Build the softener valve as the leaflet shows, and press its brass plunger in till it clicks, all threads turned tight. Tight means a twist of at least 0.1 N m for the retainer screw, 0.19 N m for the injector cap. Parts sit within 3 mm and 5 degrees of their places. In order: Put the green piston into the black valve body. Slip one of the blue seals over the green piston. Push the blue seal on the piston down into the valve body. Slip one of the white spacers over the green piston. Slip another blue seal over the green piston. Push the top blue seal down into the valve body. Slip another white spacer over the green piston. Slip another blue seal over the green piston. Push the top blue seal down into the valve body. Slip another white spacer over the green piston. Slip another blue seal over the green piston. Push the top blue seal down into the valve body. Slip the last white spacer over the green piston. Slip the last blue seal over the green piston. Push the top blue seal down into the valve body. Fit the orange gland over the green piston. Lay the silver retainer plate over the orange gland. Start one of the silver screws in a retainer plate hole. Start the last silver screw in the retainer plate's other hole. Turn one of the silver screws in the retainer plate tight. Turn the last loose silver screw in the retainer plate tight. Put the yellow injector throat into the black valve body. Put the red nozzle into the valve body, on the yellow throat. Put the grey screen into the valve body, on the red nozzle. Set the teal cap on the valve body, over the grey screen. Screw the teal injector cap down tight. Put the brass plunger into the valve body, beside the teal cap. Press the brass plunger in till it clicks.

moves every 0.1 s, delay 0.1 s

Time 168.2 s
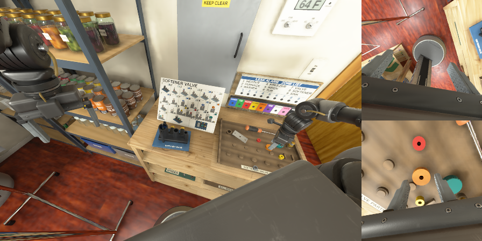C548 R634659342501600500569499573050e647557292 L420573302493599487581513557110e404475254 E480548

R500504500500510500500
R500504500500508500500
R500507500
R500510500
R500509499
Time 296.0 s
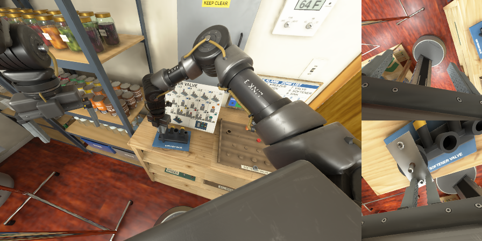C548 R472637351500600500596500472017e523532342 L420573302493599487581513557110e403475254 E480548

R500499499500486500500
hold
R501500500500500500483
hold
hold
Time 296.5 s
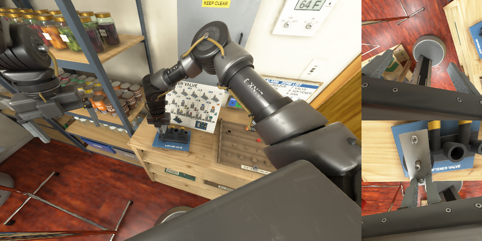C548 R472637351500600500600500493015e522530341 L420573302493599487581513557110e404475254 E480548

R501500500
R501500500500504500500
R501500500500524500500
R500500500500545500500
R500500500500556500500
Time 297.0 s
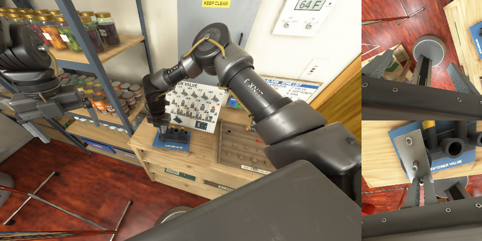C548 R472637351500600500596500471009e523531341 L420573302493599487581513557110e404475254 E480548

R501500500500558500500
R501500500500559500500
R501500500500559500500
R501500500500558500500
R501500500500558500500
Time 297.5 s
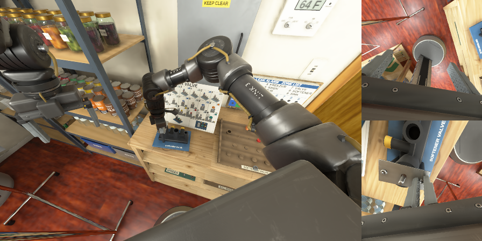C548 R472637351500600500523500403009e526538344 L420573302494599487581513557110e404475254 E480548

R501500500500558500500
R501500500500559500500
R501500500500559500500e502503501
R501500500500558500500
R501500500500558500500e501496500
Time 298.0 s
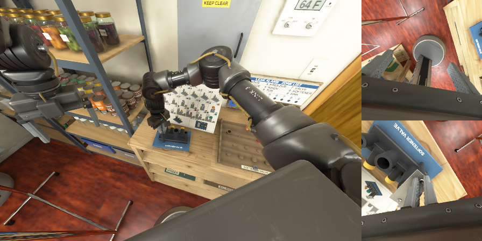C548 R472637351500600500428500431009e528544346 L420573302493599487581513557110e404475254 E480548

R501499500500558500500e501496500
R501499500500558500500e498497499
R501499500500558500500e500500500
R501499500500559500500e500499500
R501499500500559500500e500501500
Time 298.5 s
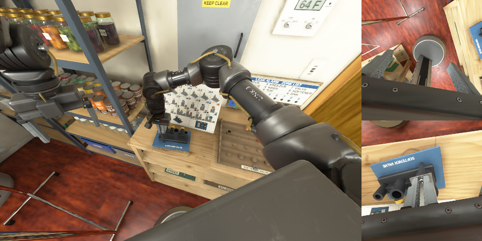C548 R472637351500600500404500528009e529544346 L420573302493599487581513557110e404475254 E480548

R501499500500559500500e500500500
R500499500500558500500e498498499
R500499500500559500500e498498499
R500499500500558500500e500499500
R500499500500558500500e500501500
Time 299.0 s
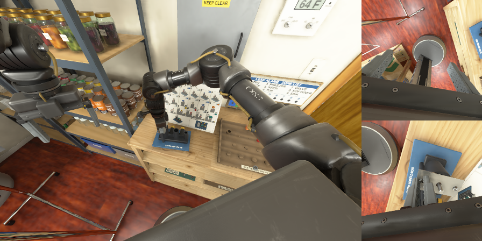C548 R472637351500600500476500597009e528544346 L420573302493599487581513557110e404475254 E480548

R500499500500559500500e500499500
R500499500500558500500e500499500
R500499500500559500500
R500499500500558500500e502502501
R500499500500554500500
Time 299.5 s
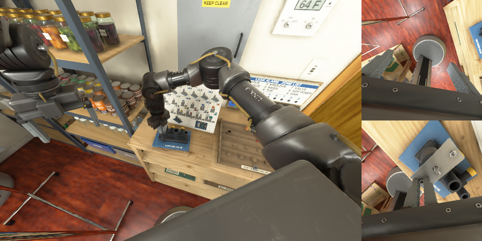C548 R472637351500600500572500569009e528545346 L420573302493599487581513557110e404475254 E480548

R500499500500535500500
R501499500500515500500
hold
hold
R500499500500499500510
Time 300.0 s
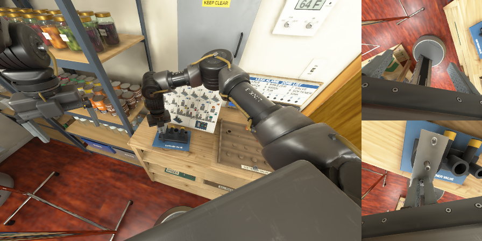C548 R472637351500600500594500533009e529547346 L420573302493599487581513557110e404475254 E480548

R500499500500499500508
hold
hold
R500500500500497500500e500496500
R500500500500478500500e499490499
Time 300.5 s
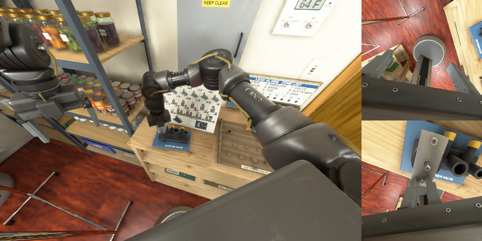C548 R472637351500600500594500534017e528547346 L420573302493599487581513557110e404475254 E480548

R500500500500457500500
R501500499500445500500
R500499499500444500500
R500500500500443500500e496487497
R500500500500443500500
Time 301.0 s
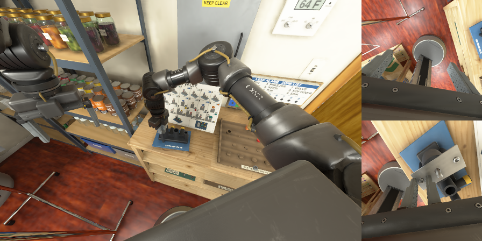C548 R472637351500600500540500592017e527542345 L420573302493599487581513557110e404475254 E480548

R500500500500444500500e493485495
R500499499500443500500
R500499500500444500500
R500499500500443500500
R500500500500444500500e498494498
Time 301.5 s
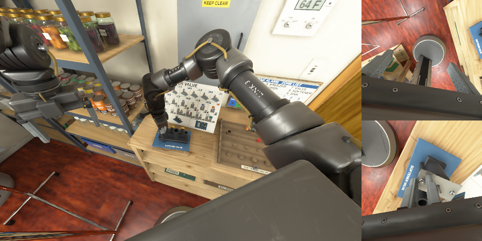C548 R472637351500600500443500582017e524534343 L420573302493599487581513557110e404475254 E480548

R500500500500443500500e500500500
R500500500500443500500
R500500500500443500500e500500500
R500499500500443500500e501502501
R501500500500444500500
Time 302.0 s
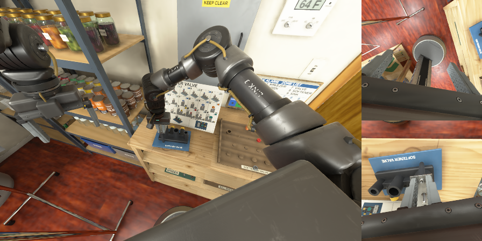C548 R472637351500600500400500495017e523533342 L420573302493599487581513557110e404475254 E480548

R500500500500443500500e499501500
R500500499500443500500e499501500
R500500500500443500500e502501501
R500500500500443500500e500500500
R500500500500444500500e500500500
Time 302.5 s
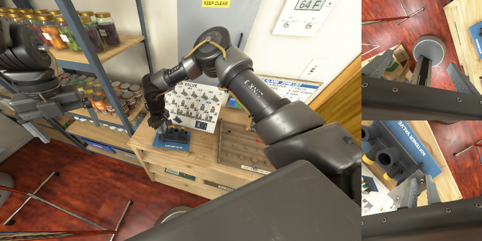C548 R472637351500600500452500412017e524533342 L420573302493599487581513557110e404475254 E480548

R500500500500443500500e500500500
R500500500500443500500e500500500
R500500500500443500500e500500500
R500500499500443500500e500500500
R500499499500447500500e500500500
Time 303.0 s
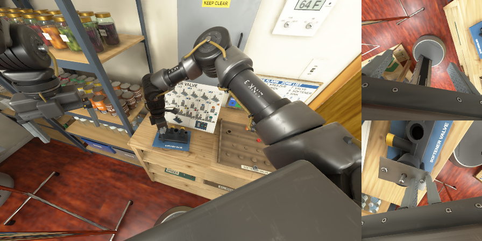C548 R472637351500600500549500413017e523533342 L420573302493599487581513557110e404475254 E480548

R500499500500465500500
hold
hold
R500500500500500500483
hold
hold
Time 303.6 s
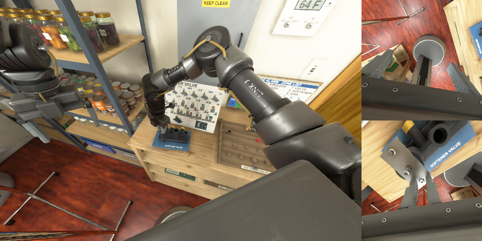C548 R472637351500600500580500440017e523533342 L420573302493599487581513557110e404475254 E480548

hold
R500500500500504500500
R500500500500523500500
R500500500500543500500
R500500500500554500500
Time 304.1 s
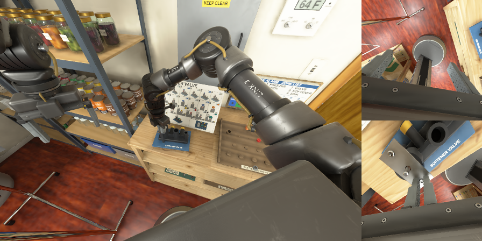C548 R472637351500600500572500431009e524534342 L420573302493599487581513557110e404475254 E480548

R500500500500557501500
R500500500500558501500
R500500500500557500500
R500500500500557500500
R500500500500557500500
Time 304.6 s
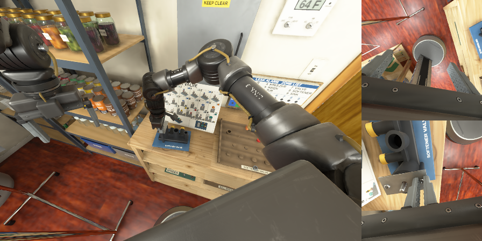C548 R472637351500600500481500402009e527541345 L420573302493599487581513557110e404475254 E480548

R500500500500556500500e501506501
R500500500500556500500e500500500
R500500500501556500500e500498500
R500500500501557500500e500500500
R500500500500557500500e500499500
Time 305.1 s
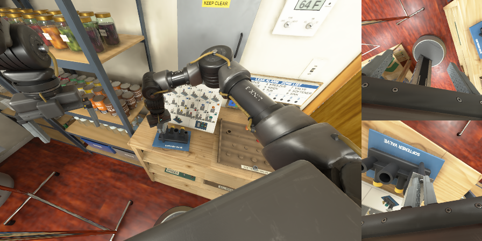C548 R472637351500600500406500465009e528544346 L420573302493599487581513557110e404475255 E480548

R500500500500557500500e500500500
R501500500500557500500e500500500
R501500500500557500500e500501500
R501500500500557500500e500499500
R501500500500558500500e500500500
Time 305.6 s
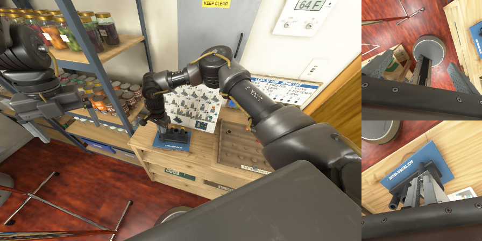C548 R472637351500600500421500561009e528544346 L420573302493599487581513557110e404475254 E480548

R500500499500558500500e500499500
R500500499500557500500e500500500
R500500500500557500500e500499500
R500500500500558500500e502502501
R500500500500557500500e500500500
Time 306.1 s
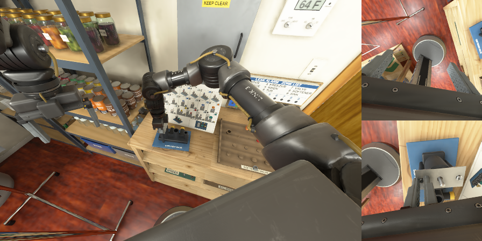C548 R472637351500600500511500599009e528544346 L420573302493599487581513557110e404475254 E480548

R500500500500557500500
R500500500500557500500e503508502
R500500500500553501500
R500500500500535500500
R500500500500514500500
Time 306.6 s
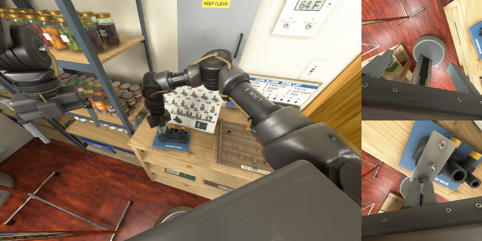C548 R472638351500600500589500545009e529548346 L420574302493599487581513557110e404475255 E480548

hold
hold
R500500500500500500510
hold
hold
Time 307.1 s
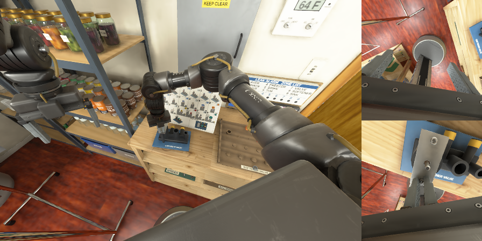C548 R472638351500600500594500534017e529548346 L420574302493599487581513557110e403475255 E480548

hold
R501499500
R501496500
R500492500500498500500
R500487500500495500500e499481498
R501482500500491500500e499474497
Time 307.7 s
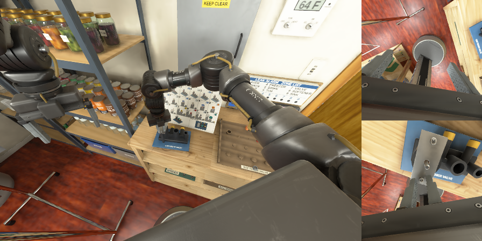C548 R472636351500600500594500535019e529547346 L420574302493599487581513557110e403475255 E480548

R509479500500487500500e510475500
R519479500500484500500e520479503
R530487500500482500500e530486506
R536495501500481500500e533489506
R539501501500481500500
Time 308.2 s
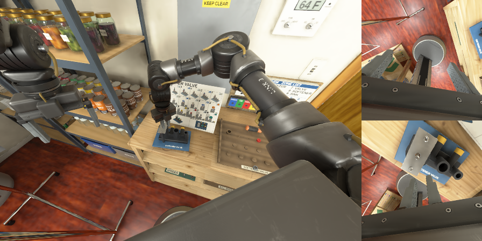C548 R481627352500600500581500559019e536536347 L420573302494599488581512557110e404475255 E480548

R539501501500481500514
R540502500500482500500
R543501500500485500500
R550501500499490499500
R556502501499494499500e550496497
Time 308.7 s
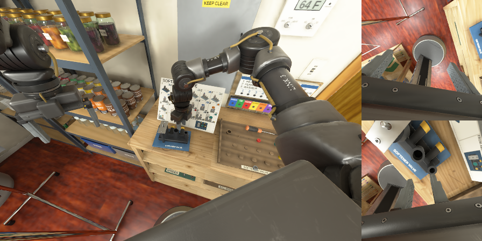C548 R503627352499600501559500580033e557534350 L420573302494599487581512557110e404475255 E480548

R558504500500497500500
R558504497500498500500
R558505495500497500500
R557507493500497499500
R556509491500497499500
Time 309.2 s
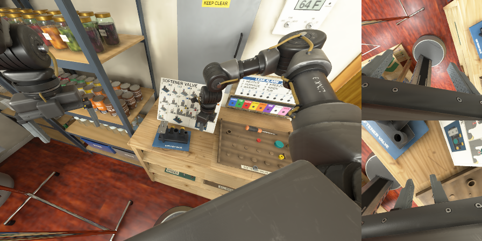C548 R533630351500600500554500584033e585534346 L420573302494599487581513557110e403475254 E480548

R555509489500497500500e552507478
R556510488500498500500e552508474
R556510487500498500500
R556511487500497499500
R555511487500497499500
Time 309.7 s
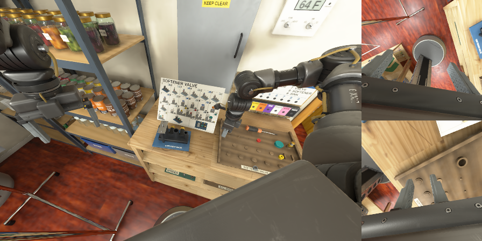C548 R562635345499600500550500587033e613539334 L420573302494599487581513557110e403475254 E480548

R555511487500497500500
R555511486500497500500
R555511487500497499500
R555512487500497499500
R555511487
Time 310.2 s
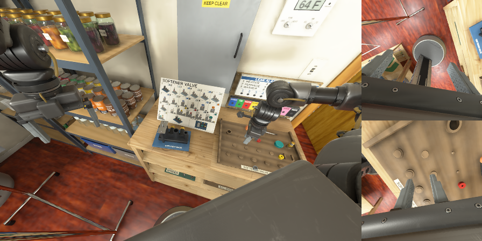C548 R591641339500600500545500589033e636549312 L420573302493599487581513557110e403475255 E480548

R555511487500498500500
R555511487500497500500
R555511487500497499500e516509458
R554510487500497499500e512501464
R552510488500497499500e509498469
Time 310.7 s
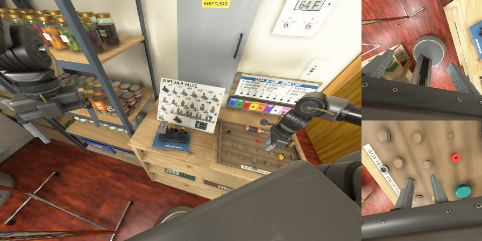C548 R619647332500600500541500591033e649558286 L420574302493599487581513557110e403475255 E480548

R546509489500497499500
R538507491
R531506493501498500500
R524505495
R516503496
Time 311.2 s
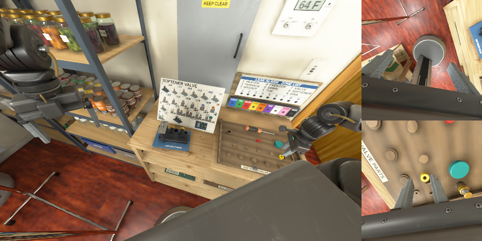C548 R640651327499600500537500593033e652557274 L420574302493599487581513557110e403475255 E480548

R510501498
hold
R501500500
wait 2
R500503500
R500508500
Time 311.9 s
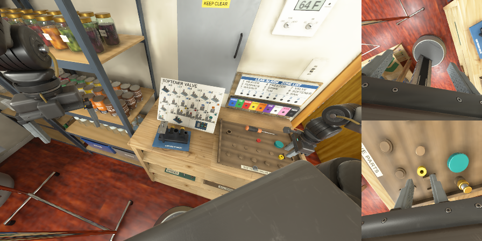C548 R644652326500600500537500593033e653557272 L420574302493599487581513557110e403475255 E480548

R500514500
R500519500
R500520500
R500519500
R499514500
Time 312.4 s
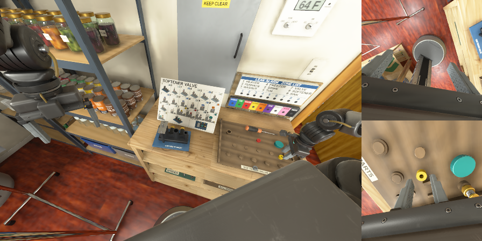C548 R644659326500600500537500593033e652557275 L420574302493599487581513557110e403475255 E480548

R499510500
R500507499
R500505499
R500502500
hold
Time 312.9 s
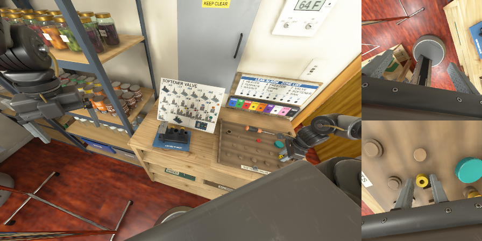C548 R644665326500600500537500593033e651557278 L420574302493599487581513557110e403475255 E480548

hold
R500500500500500500494
hold
hold
R499499500500500500494
hold
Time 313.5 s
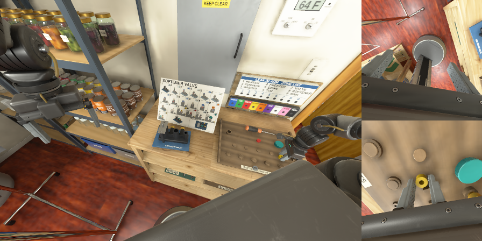C548 R644665326500600500537500593027e651557279 L420574302493599487581513557110e403475255 E480548

R500500500500500500494
hold
hold
R500499500
R500496500
R500492500
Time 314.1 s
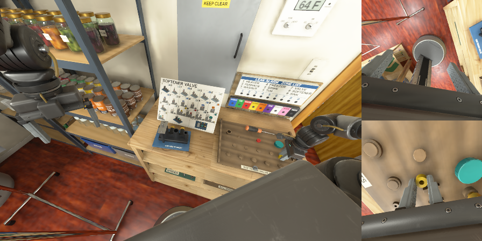C548 R644665326500600500537500593022e651557279 L420574302493599487581513557110e403475255 E480548

R499484500e502502491
R497477500e503501488
R487471502500499500500e502500491
R475468505499498500500e500499499
R461472509500497500500e498498511
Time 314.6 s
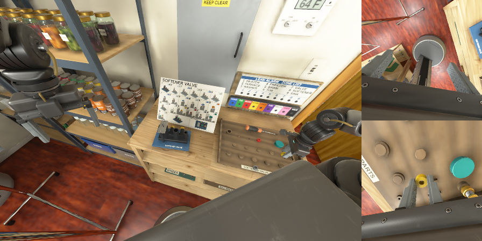C548 R642655327500600501536500593022e652557274 L420573302493599487582513557110e403475254 E480548

R451481512e495498524
R446489512499498500500
R445492513499497500500
R446494512
R445494512500498501500
